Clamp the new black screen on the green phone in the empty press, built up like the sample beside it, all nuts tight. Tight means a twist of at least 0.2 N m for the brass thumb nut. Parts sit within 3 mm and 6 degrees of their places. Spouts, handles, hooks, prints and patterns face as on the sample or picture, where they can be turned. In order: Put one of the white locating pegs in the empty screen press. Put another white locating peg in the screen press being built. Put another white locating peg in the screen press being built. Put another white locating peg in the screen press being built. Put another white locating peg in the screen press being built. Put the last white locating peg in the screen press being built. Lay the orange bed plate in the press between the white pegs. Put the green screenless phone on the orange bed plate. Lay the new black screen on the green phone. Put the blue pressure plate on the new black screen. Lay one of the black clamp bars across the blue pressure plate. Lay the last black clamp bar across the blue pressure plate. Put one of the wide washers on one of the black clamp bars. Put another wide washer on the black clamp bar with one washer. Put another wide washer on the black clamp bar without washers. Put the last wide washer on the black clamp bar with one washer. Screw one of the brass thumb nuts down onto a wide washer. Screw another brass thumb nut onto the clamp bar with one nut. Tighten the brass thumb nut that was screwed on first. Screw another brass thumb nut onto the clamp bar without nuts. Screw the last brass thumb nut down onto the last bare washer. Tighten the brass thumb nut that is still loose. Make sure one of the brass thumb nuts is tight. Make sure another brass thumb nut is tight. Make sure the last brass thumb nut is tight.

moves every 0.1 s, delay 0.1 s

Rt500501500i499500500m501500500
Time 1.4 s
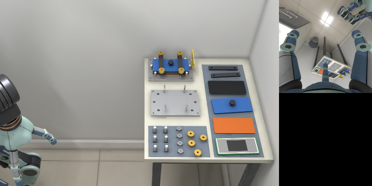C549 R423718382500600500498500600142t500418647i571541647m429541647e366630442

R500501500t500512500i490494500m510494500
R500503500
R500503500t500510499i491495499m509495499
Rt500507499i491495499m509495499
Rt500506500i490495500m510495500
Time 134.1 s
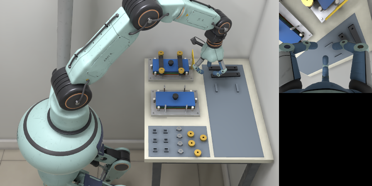C549 R574778516500600498590501543040t500471634i524514633m476514633e504674483

R533505523501453500500t500497500i500500501m500501500
R532510522500454500500t500501496i502501501m498501501
R530517521500455500500t500503496
R526522518501457500500t500503498
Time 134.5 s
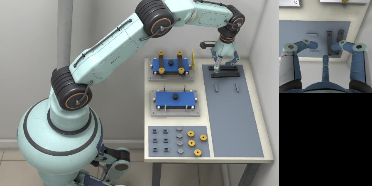C549 R588781526500600499541501591039t500470633i523513633m478513632e513687489

R518526512501465499500t500502500
R510526507501474499500
R504521503500486499500
R502515501500495499500
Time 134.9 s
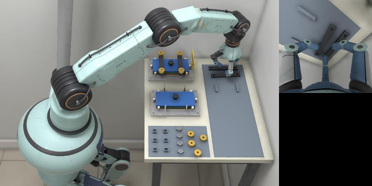C549 R595792531500600500495500600038t500473633i523513633m477513633e521701494

R500507500
hold
R500500500500500500500
R500500500
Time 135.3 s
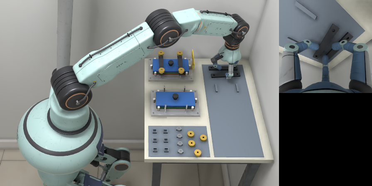C549 R595795531501600500493500600038t500473633i523513633m477513633e521703494

hold
hold
R500501500
R501508500
R502514499
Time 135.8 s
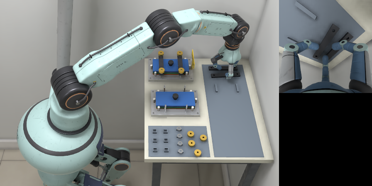C549 R595795531500600500493500600038t500473633i523513633m477513633e521703494

R502515499
R501511500
R500506500
R500502500
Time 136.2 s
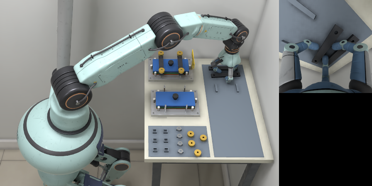C549 R596801531501600500493500600038t500473633i523513633m477513632e523707495

hold
Rm499501501
Rt500505500i495498500m504499501
hold
Rt500505500i496497500m504498500
Rt500503500i496497500m505498500
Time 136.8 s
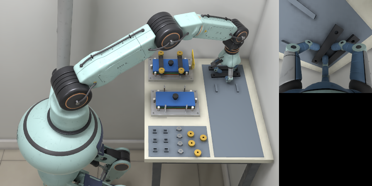C549 R596801531501600500493500600032t500476633i520512633m479512633e523706495

Rt500498500i496497500m505498500
Ri495497500m500500499
Ri495497499m499501499
Rt500501499i499499499m501500499
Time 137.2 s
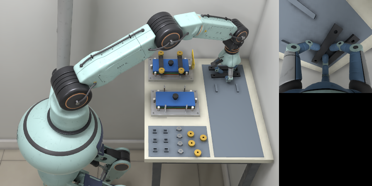C549 R596801531501600500493500600027t500476633i516510633m482510633e523706495

Rt500504498i498498498m504498499
Rt500506498i496497497m507496498
Rt500505498i496497497
Rt500505498
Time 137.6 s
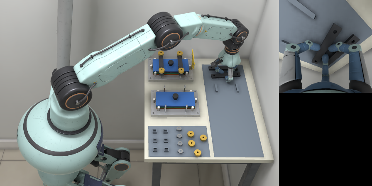C549 R596801531501600500493500600023t500477632i514509632m484509631e523706495

Ri497496498m502497499
Ri498496498
Rm500497499
R500499500
R500492500
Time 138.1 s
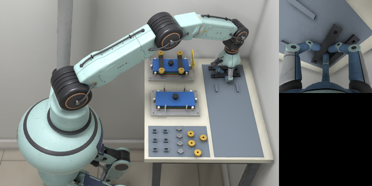C549 R596801531501600500493500600021t500477632i513509632m486509631e523707495

R499483499500499500500
R494472496500496500500i497496498m503497498
R489464491500491500500
R480465484500484500500
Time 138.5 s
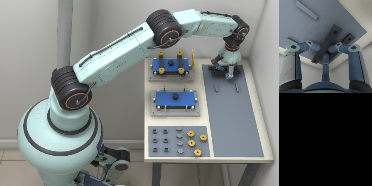C549 R595794530500600500490500600021t500477632i513509632m486509631e521702494

R471471477500477501500
R466481472500470500500
R463490469500466500500
R462496469500464501500
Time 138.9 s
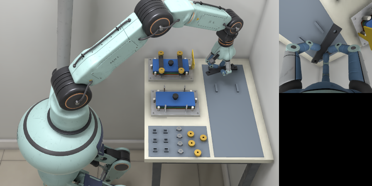C549 R583782521501600501458500591020t500477633i512509632m487509631e511683486

R461498469499463501500
R461500469499463500500
R461500468500463500500
R462501468500465501500
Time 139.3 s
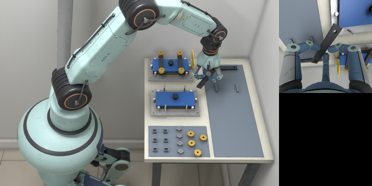C549 R569781509501600501421500561020t500477633i512509632m487509631e500669478

R463502470500468501500
R468503474500475501500
R474503479500481500500
R484505487499489500500
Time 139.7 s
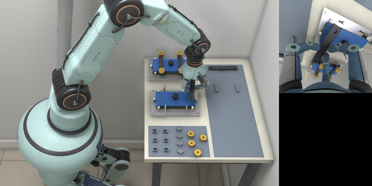C549 R552782495500600502401500515020t500477633i512509632m487509631e489661471

R492507494499495501500
R498505498
hold
R500500500500500500500
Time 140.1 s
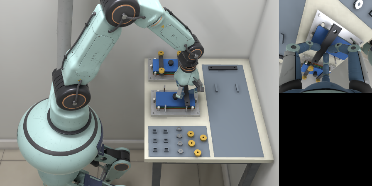C549 R546784490500600501400500500020t500477633i512509632m487509631e487659470

hold
hold
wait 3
R500501500499500501500
R500502500499500502500
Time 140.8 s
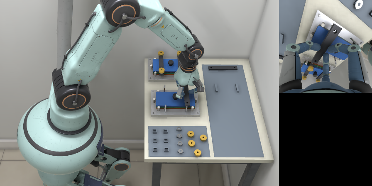C549 R546784490500600501400500500020t500477633i512509632m487509631e488660470

R500502500499501503500
R500502500499501502500
R500503500499500501500
R500505500
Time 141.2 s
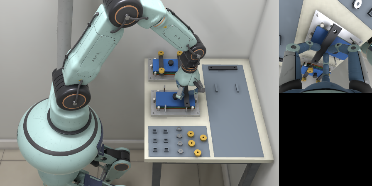C549 R546785490496600499400496501020t500477633i512509632m487509631e489661470

R500505500
R500505500
R500505500
R500505500
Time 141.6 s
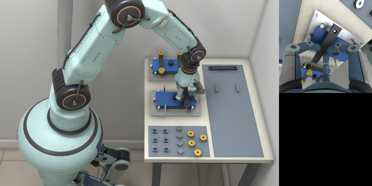C549 R546787490496600499400496501020t500477633i512509632m487509631e491662471

R500505500
R500505500
R500505500
R500505500
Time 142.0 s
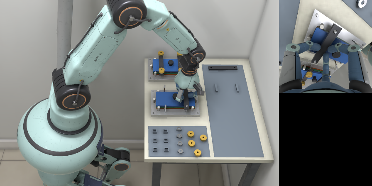C549 R546790490496600499400496501020t500477633i512509632m487509631e492663471

R500505500
R500504500
hold
hold
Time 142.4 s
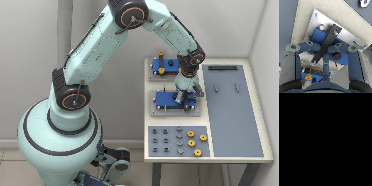C549 R546791490496600499400496501019t500477633i511509631m488509631e493663472

Rt500503498i499498498m501498499
Rt500501500i500499500m500499500
Rt500499500i501500500m499501500
Rt500497500i503502500m497502500
Rt500495500i505503500m495503500
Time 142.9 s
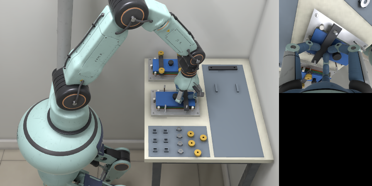C549 R546791490496600499400496501020t500476633i512509631m488509631e494663472

Rt500492500i512506501m490504501
Rt500497500i510504502m491503502
Ri507502501
Rt500502500m497501501
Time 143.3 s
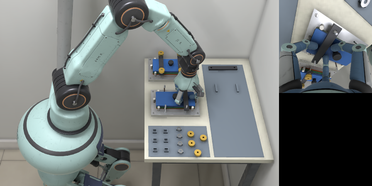C549 R546792490496600499400496501038t500469633i521514632m479513631e494663472

hold
R500498500i501500500
R500493500
R501488500500501500500
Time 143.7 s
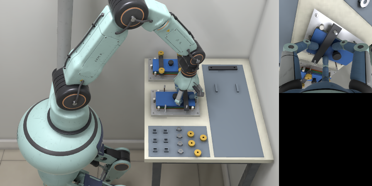C549 R546791490496600499400496501040t500471633i524514632m476514632e493663472

R504484504500504500500
R509483509500509500500
R517486517500520500500m499500500
R524489524500530500500
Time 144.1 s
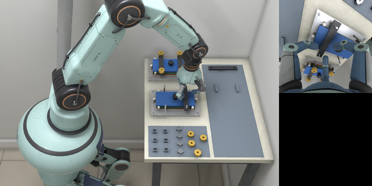C549 R548785492496600499400496508040t500471633i524514632m476514632e491662471

R528493527500538499500
R529496529500544499500
R529498529500546499500
R530499530500547499500
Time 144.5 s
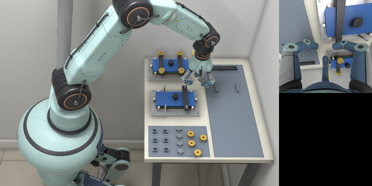C549 R559781503497600501419497558041t500471633i524514632m475514632e497666476

R530500529500546499500
R529500529500546499500
R529500529500546499500
R529501529500546499500
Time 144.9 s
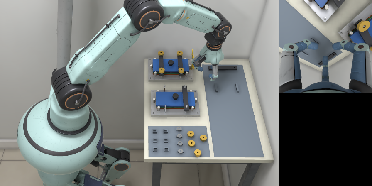C549 R574781518499600501484499599041t500471633i524514632m475514632e505675483

R530503529500547499500
R530506529500546500500
R528510528500545500500
R526515525499543499500
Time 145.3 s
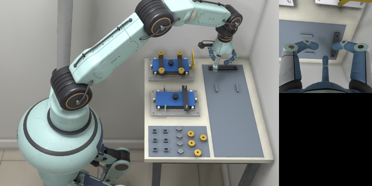C549 R587783531500600501551500586041t500471633i524514632m475514632e513688491

R520521518499535499500
R513524512500526500500
R506521506501515500500
R502515503501506499500
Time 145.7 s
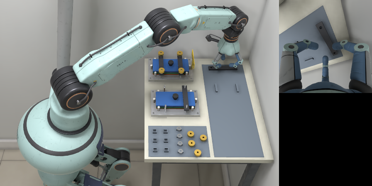C549 R594792538499600499585501553041t500471633i524514632m475514632e520704498

R500507501
hold
R500501500
hold
hold
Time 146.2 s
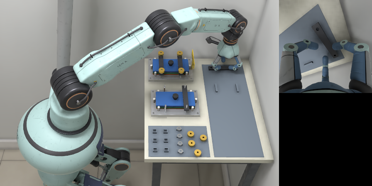C549 R594795538500600500586500550041t500471633i524514632m475514632e521706498

hold
R500508501
R500515501500499500500
R500515501
R500511501i501501501
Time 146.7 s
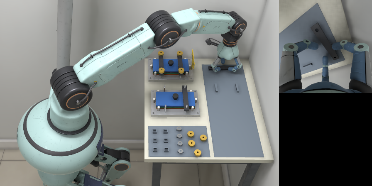C549 R594798538500600501586500551041t500471633i524514632m475514632e522708498

R500506501
hold
hold
Rt500505500i496497500m504498500
hold
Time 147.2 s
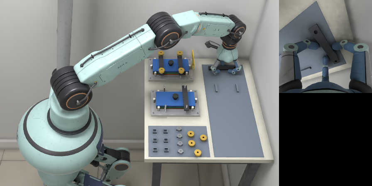C549 R594801538500600501586499551041t500471633i524514633m475514632e522709498

Rt500505500i495497500m504498500
Rt500503500i495498500m504498500
Rt500503500i495498500m504498500
Rt500498500i501500500m504498500
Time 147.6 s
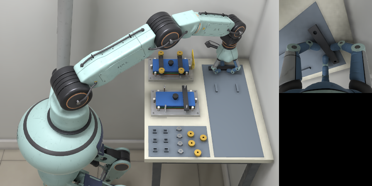C549 R594801538500600500586499551030t500477633i519511633m480512632e522709499

R500501500i501500500m505498500
Rm505498500
Rt500501499i498500499m501500499
Rt500504499i495498498m503499498
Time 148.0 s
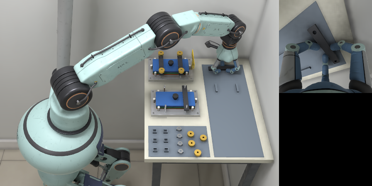C549 R594801538500600500586499551029t500475633i520511633m482510633e522709499

Rt500505498i493497496m505498496
hold
Ri494497497
Rm504499498
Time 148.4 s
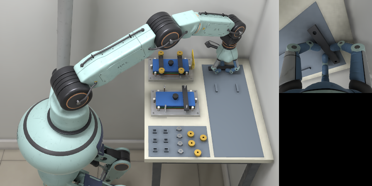C549 R594801538500600500586500551025t500478631i519511632m484508631e522709499

hold
hold
R500492500
R499482500500499500500
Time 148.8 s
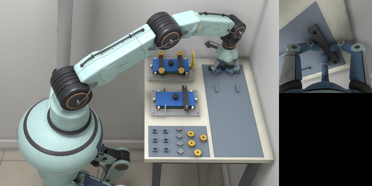C549 R594801538500600500586500551025t500479631i519511632m484507631e522709499

R497471498500498500500
R493463495500496500500
R485460489500492500500
R478462484500488500500
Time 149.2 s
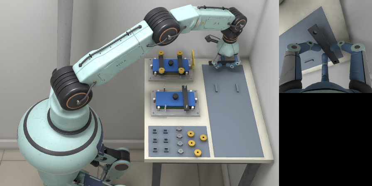C549 R593790537500600500584499554024t500479631i519511632m484507631e519702497

R470470478499483500500
R465481474499478501500
R462490472500473501500
R461496471500469500500
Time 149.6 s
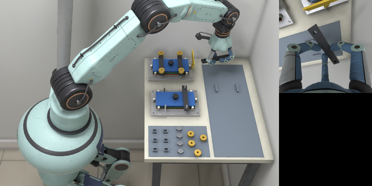C549 R581777528501600500568499573024t500479631i519511632m484507631e509682489

R461498471499467500500
R461499471499465501500
R461500471500465501500
R461501471500465501500
